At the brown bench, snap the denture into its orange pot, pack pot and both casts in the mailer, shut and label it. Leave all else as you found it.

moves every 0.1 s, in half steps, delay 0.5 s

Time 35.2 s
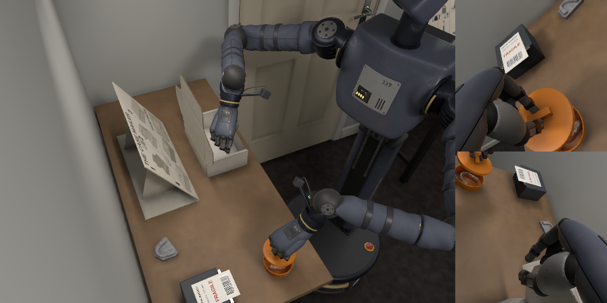C549 R499711441500600500475500403005t515532625i516561626m507543574r490540566l478539560e506676543 L535736366499600500591501542002t515468624i517447626m506455563r490457556l478459551e635687352

L498526500
L493516497
L487506493e486494499
L487502493501498496500
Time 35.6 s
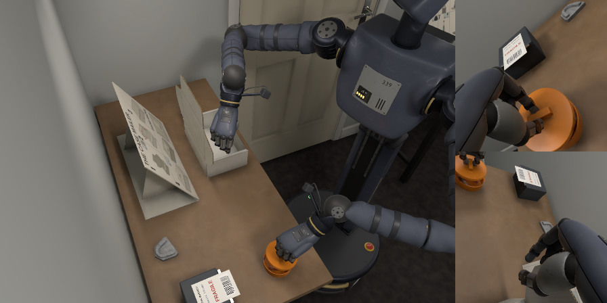C549 R499711441500600500475500403005t515532625i516561626m507543574r490540566l478539560e506676543 L539744367485599493590517541002t515468624i517447626m506455563r490457556l478459551e644693353

L487502493504498491500
L487506493507500485500
L485506493507500483500
L485506495510500481500
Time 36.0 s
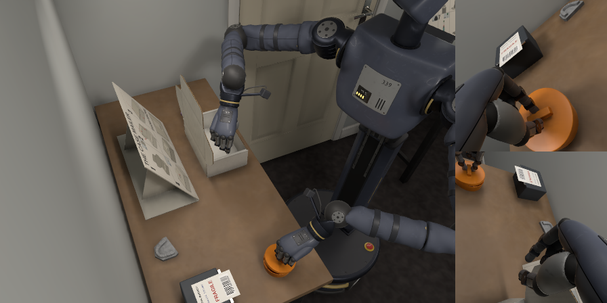C549 R499711441500600500475500403005t515532625i516561626m507543574r490540566l478539560e506676543 L538749367481598492590520540002t515468624i517447626m506455563r490457556l478459551e646697354

L491508496507500485500
L494506499504500491500
L498504500503500494500
hold
